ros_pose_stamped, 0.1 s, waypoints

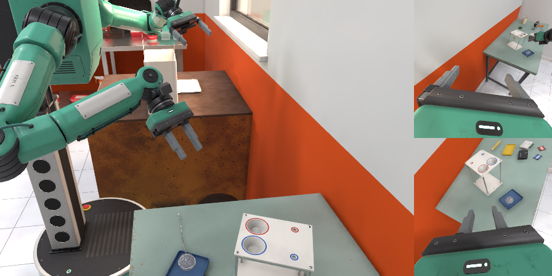R 430 -531 241, 47 -58 -67, -83 -56 -9, 42. L 514 30 409, 51 -73 -45, -86 -48 -19, 110. Camera 370 -1219 656, 13 87 -48, 99 -15 1
right_pose: {position: {x: 0.4297, y: -0.5311, z: 0.2406}, orientation: {x: 0.797, y: -0.444, z: 0.379, w: 0.155}}
right_gripper: {position: 0.0421}
left_pose: {position: {x: 0.5144, y: 0.0297, z: 0.4087}, orientation: {x: 0.707, y: -0.473, z: 0.489, w: 0.193}}
left_gripper: {position: 0.1100}

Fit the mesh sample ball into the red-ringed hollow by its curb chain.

right_pose: {position: {x: 0.4237, y: -0.5321, z: 0.2107}, orientation: {x: 0.785, y: -0.475, z: 0.361, w: 0.168}}
left_pose: {position: {x: 0.5143, y: 0.0295, z: 0.4084}, orientation: {x: 0.707, y: -0.473, z: 0.489, w: 0.193}}
